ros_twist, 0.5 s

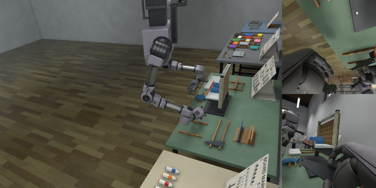R 274 -15 75, 7 74 -67, 76 40 52, 19, tips 15 22 109, 23 69 110, 5 44 68, -12 41 60, -27 38 54. L 222 168 161, -12 -98 16, 46 9 88, 20, tips 15 -29 124, 22 -64 126, 5 -64 126, -11 -40 66, -27 -38 60. Base. Camera 297 -1497 1095, -27 83 -49, 96 25 -10

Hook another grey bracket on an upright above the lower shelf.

right_twist: {linear: {x: 0.000, y: 0.000, z: 0.000}, angular: {x: 0.00, y: 0.00, z: 0.00}}
right_gripper: {position: 0.004}
right_thumb: {thumb_x: 0.000, thumb_y: 0.000, thumb_z: 0.000}
right_index: {index_x: 0.000, index_y: 0.000, index_z: 0.000}
right_middle: {middle_x: 0.000, middle_y: 0.000, middle_z: 0.000}
right_ring: {ring_x: 0.000, ring_y: 0.000, ring_z: 0.000}
right_little: {little_x: 0.000, little_y: 0.000, little_z: 0.000}
left_twist: {linear: {x: -0.016, y: -0.052, z: -0.007}, angular: {x: -0.28, y: 0.57, z: 0.30}}
left_gripper: {position: 0.020}
left_thumb: {thumb_x: 0.000, thumb_y: 0.000, thumb_z: 0.000}
left_index: {index_x: 0.000, index_y: 0.000, index_z: 0.000}
left_middle: {middle_x: 0.000, middle_y: 0.000, middle_z: 0.000}
left_ring: {ring_x: 0.000, ring_y: 0.000, ring_z: 0.000}
left_little: {little_x: 0.000, little_y: 0.000, little_z: 0.000}
cmd_vel: {linear: {x: 0.000, y: 0.000}, angular: {z: 0.000}}
